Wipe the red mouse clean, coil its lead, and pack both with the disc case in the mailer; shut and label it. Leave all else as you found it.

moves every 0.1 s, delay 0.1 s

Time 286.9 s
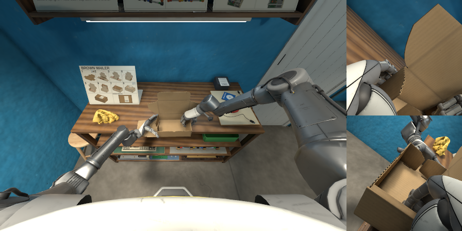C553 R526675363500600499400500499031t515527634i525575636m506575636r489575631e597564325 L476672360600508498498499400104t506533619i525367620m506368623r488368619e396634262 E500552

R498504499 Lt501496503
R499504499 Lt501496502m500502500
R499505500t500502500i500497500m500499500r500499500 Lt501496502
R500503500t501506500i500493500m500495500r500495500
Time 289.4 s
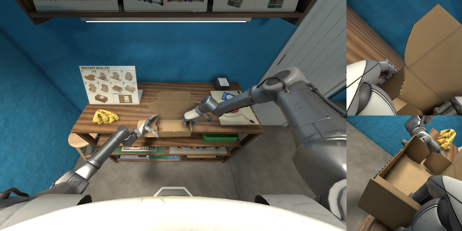C553 R528678363506600500400506500003t517541633i524560634m506561632r489561630e594564327 L476672360600508498498499400104t506533619i525368620m506368623r488367619e396634262 E500552

Rt501533483m500493497 Lt501496503m500502501
Rt501533483 L502500499t500498501m500501500r500501500
Rt501534483i498484493 L502499499t500500499i500499500m500500499r500499500
Rt501534483 L502497499t500501499i500499499m500499499r500499499
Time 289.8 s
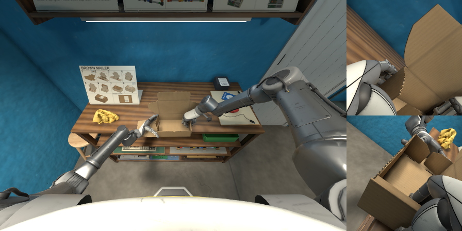C553 R528678363507600500400507500003t517540633i524560634m507561632r489561630e594564327 L476672360600507498498499400104t506533619i524368620m506368623r488367619e396634262 E500552

Rt501534483 L501495499t500501499i500499499m500499499r500499499
Rt501533483m499493496 L488494499t500502498i500499498m500499499r500499499
Rt501534483 L471494499t500504498i500497498m500497498r500498498
Rt500533483 L460495498t499506496i500493494m500493493r500493493e485495496
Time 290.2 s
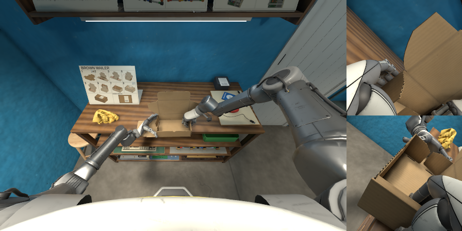C553 R528678363507600500400507500003t517541633i524560634m506561632r489561630e594564327 L473670360600505498498500400104t506534618i524366619m506366621r488366618e396634261 E500552

Rt500533483 L459495497501500499500i500493494m500491491r501491491
Rt500533483 L468492494507500505500
R500501499t500533483i498485494 L483488490514501511500t500501499m500497497
Rt500533483m500492496 L494485486519501516500i500499499
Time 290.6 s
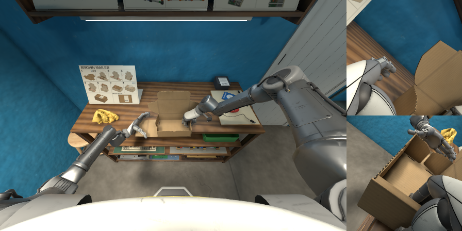C553 R528677363507600499400507500003t517540633i524560634m506561632r489561630e595563327 L458667358600509499498507400104t506539615i524359612m506357612r489357609e389631257 E500552

Rt499533484 L500484483522501518500
Rt499533484 L502483482523501518500
Rt499533484 L502484483523501518500e489495482
R500501499t499533484 L502484483523500518500
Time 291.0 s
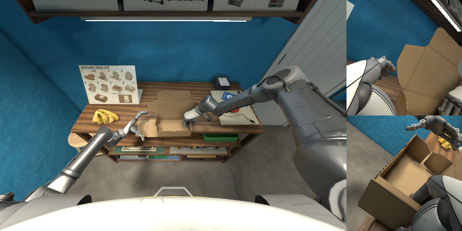C553 R528677363507600499400507500003t517541633i523560634m506561632r489561630e594563327 L457661352594535505491537408104t506539615i524358612m506357612r489356608e384629248 E500552

Rt499533484 L503485482522500518500
Rt499533484 L503485481522501518500
Rt498533483m500492495 L503485481522501518500
Rt498533484i499485494 L503485482523501518500
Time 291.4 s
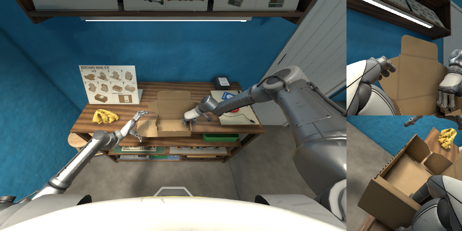C553 R528677363507600499400507500003t517541633i523560634m506561632r489561630e594563327 L457656345581555520477562425104t506539615i524358612m506357612r489356608e378626240 E500552

Rt498533484 L503486482523501518500e490491484
Rt498533484 L503486481522500518500e488489485
Rt498533483i498486494m499491495 L503486481522500518500
Rt498533483 L504487481522501519500
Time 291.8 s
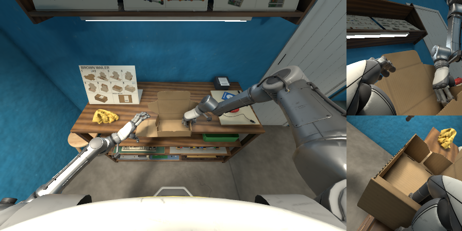C553 R528677363507600500400507500003t517540633i524560634m507561632r489561630e594563327 L457650338565565540458574448104t506539615i524358612m506357612r489356608e373622232 E500552

Rt497533483 L504487482522501518500
Rt497533483 L503491488515500512500
Rt497533483 L502496494506500504500
Rt497532484
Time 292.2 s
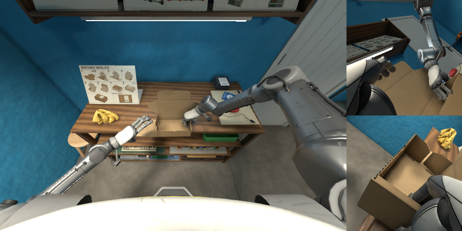C553 R528677363507600500400507500003t517541633i524560634m507561632r489561630e594563327 L458646333551565557441574468104t506539615i524358612m506357612r489356608e370619225 E500552

Rt497532484
Rt497532484
Rt497532484 Lt501491506i501498500m500499500
Rt496532484 Lt505460520i502495498m500494501r499498500
Rt496532484i498487495 Lt512416520i503490495m499485501r497495500
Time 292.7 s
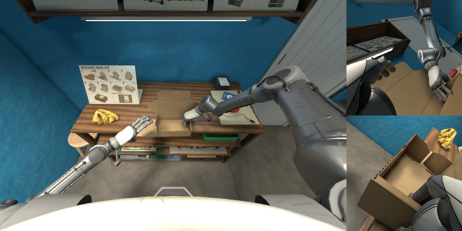C553 R528677363507600500400507500003t517541633i524560634m507561632r489561630e594563327 L458646333551564557441575468104t506538615i525357612m506357612r489356608e370618225 E500552

Rt496532484 Lt519384495i503490494m499480497r494489497
Rt496532484 Lt520397471m499487498r493489496
Rt496532484 Lt514435465m499493497r495496499
Rt496532484m499490494 Lt505477483m499501502r498501502
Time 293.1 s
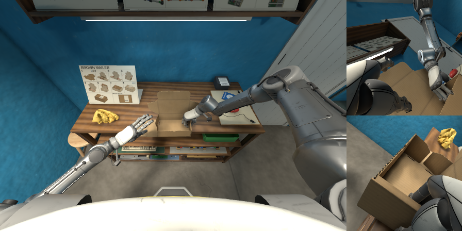C553 R528677363507600500400507500003t517541633i524560634m507561632r489561630e594563327 L458646333551564557441575468067t523424625i528346605m505336610r483345605e370618225 E500552

Rt496532484 Lt501496495i498508508m499506506r500501501
Rt495532484 Lt498510500i492532525m499540524r500513511
Rt495532484 Lt496526494i489568533m500592512r504568522
Rt495532484 Lt494546483i493586521m502605474r507604492
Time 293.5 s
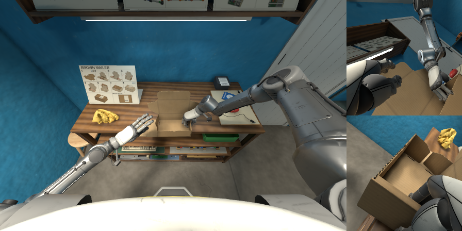C553 R528677363507600500400507500003t517541633i524560634m506560632r489561630e594563327 L458646333551564557441575468034t529401606i525356615m504347620r481348609e370618225 E500552

Rt495532484 Lt495542483i498567506m503573451r507590454
Rt495532484 Lt497525487r505544448
Rt495532484 Li501512498
Rt495532484 Lt499505498i500502499m500501493r501501493
